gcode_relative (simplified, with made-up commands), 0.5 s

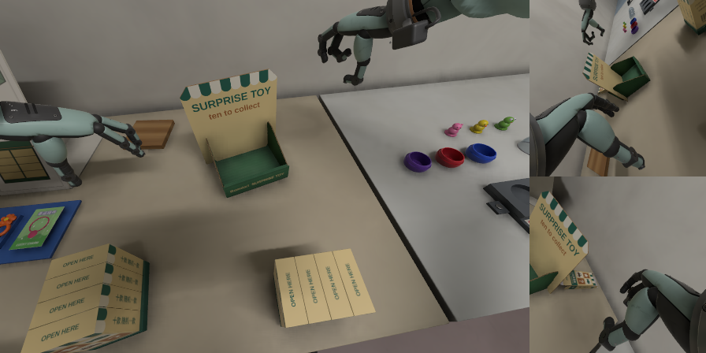R 667 -102 159, 19 15 -97, 76 60 24, 30, tips 13 10 91, 13 68 91, 6 37 63. L 477 257 111, 7 7 -100, -70 71 0, 78, tips 13 6 104, 18 -85 106, 3 -84 105. Base. Head 3 29. Camera 296 5 326, 61 4 -79, 4 -100 -2

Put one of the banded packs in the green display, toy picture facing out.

T2 G91 G1 X-33.0 Y-19.0 Z16.6 A1.4 B-1.7 C-19.5 S77.4
